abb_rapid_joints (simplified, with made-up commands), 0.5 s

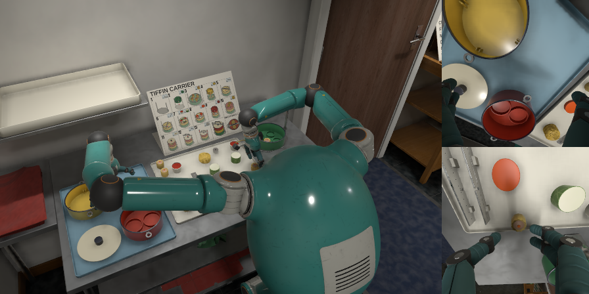R joints 108 39 -75 113 -89 99 -82, 387 -45 873, -1 -20 -98, 100 -1 -1, 47, tips 0 -33 145, 12 32 147, -12 32 147. L joints 100 109 -87 96 -74 78 -50, 430 530 908, 1 -1 -100, 54 -84 1, 126, tips 0 95 131, 12 -95 133, -12 -95 134. Torso joints 410. Base. Camera -516 522 1844, 69 -31 -65, -42 -91 -1
T_ROB_R: MoveAbsJ [107.7,39.4,-75.4,112.9,-88.5,99.2,-82.3], v10, fine, tool0;
T_ROB_R: g_MoveTo 47.4;
T_ROB_R: Set_thumb [0.0,-32.8,145.5];
T_ROB_R: Set_index [11.5,31.6,146.7];
T_ROB_R: Set_middle [-11.5,31.9,146.8];
T_ROB_L: MoveAbsJ [99.8,109.0,-87.0,95.7,-74.1,77.7,-49.5], v10, fine, tool0;
T_ROB_L: g_MoveTo 126.1;
T_ROB_L: Set_thumb [0.0,95.3,131.4];
T_ROB_L: Set_index [11.5,-94.6,133.3];
T_ROB_L: Set_middle [-11.5,-94.8,133.6];
Set_torso [410.0];
Set_base [0.0,0.0,0.0];

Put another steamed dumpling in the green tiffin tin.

T_ROB_R: MoveAbsJ [107.4,38.9,-75.7,112.8,-89.3,99.0,-83.5], v10, fine, tool0;
T_ROB_R: g_MoveTo 46.8;
T_ROB_R: Set_thumb [0.0,-32.6,145.5];
T_ROB_R: Set_index [11.5,30.6,146.7];
T_ROB_R: Set_middle [-11.5,31.1,146.8];
T_ROB_L: Set_index [11.5,-94.2,133.4];
T_ROB_L: Set_middle [-11.5,-94.8,133.7];
Set_base [0.0,0.1,0.0];
